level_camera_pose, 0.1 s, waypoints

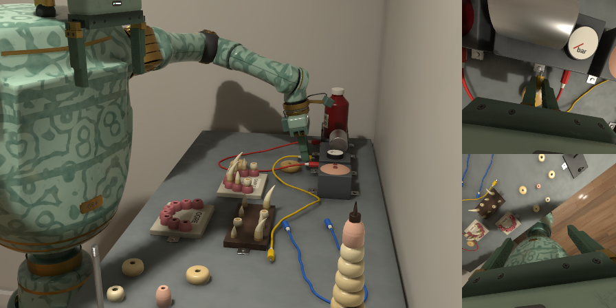R -190 166 840, 0 100 0, -58 0 -82, 110. L 200 495 1359, 21 98 -4, -18 -1 -98, 12. Base. Camera 542, 0 34 94, 100 0 0
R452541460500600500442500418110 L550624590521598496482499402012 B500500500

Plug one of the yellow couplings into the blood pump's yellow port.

L552624589521598496482499402000
